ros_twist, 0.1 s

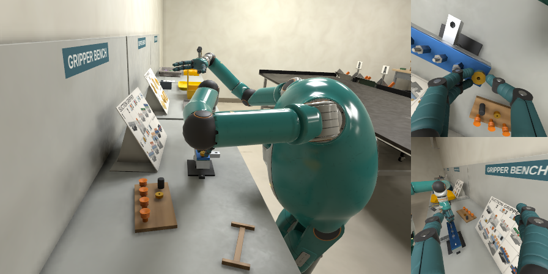R 523 -285 379, 24 96 -13, 97 -24 3, 126, tips 0 -75 146, 12 74 147, -12 74 147. L 375 59 126, 3 -12 -99, -61 78 -12, 21, tips 0 20 145, 12 -18 146, -12 -19 147. Base. Camera 222 1000 536, 15 -93 -35, -98 -18 5

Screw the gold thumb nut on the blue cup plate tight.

right_twist: {linear: {x: 0.000, y: 0.000, z: 0.000}, angular: {x: 0.00, y: 0.00, z: 0.00}}
right_gripper: {position: 0.126}
right_thumb: {thumb_x: 0.000, thumb_y: 0.000, thumb_z: 0.000}
right_index: {index_x: 0.000, index_y: 0.000, index_z: 0.000}
right_middle: {middle_x: 0.000, middle_y: 0.000, middle_z: 0.000}
left_twist: {linear: {x: 0.000, y: 0.000, z: 0.000}, angular: {x: -0.14, y: 0.28, z: 1.91}}
left_gripper: {position: 0.027}
left_thumb: {thumb_x: 0.000, thumb_y: 0.000, thumb_z: 0.000}
left_index: {index_x: 0.000, index_y: 0.000, index_z: 0.000}
left_middle: {middle_x: 0.000, middle_y: 0.000, middle_z: 0.000}
cmd_vel: {linear: {x: 0.000, y: 0.000}, angular: {z: 0.00}}
